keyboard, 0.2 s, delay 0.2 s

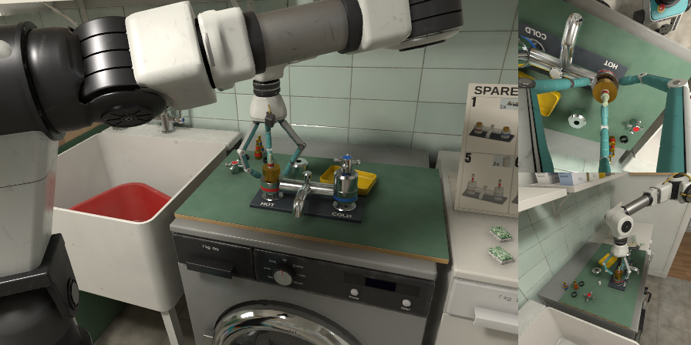R 2 444 805, 0 100 0, -88 0 47, 61, tips 0 -37 186, 32 18 186, -32 18 187. Base. Camera 1383, -3 48 88, 100 6 0

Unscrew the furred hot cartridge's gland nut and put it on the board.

> f8 x3 thumb 0 3 -8 index -2 -1 -7 middle 2 -1 -7
